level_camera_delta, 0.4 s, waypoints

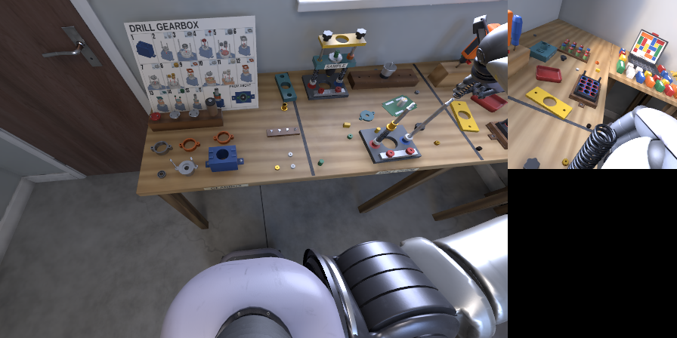R 551 370 420, 5 92 40, 99 1 -15, 7, tips 13 25 104, 13 53 106, 6 37 56, -8 35 50. Base. Head -6 63. Camera 615, 0 89 45, 100 0 0

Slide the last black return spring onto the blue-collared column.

R500630501498500503493t502506499i500495498m500500501r500501499 B500500500 E500499
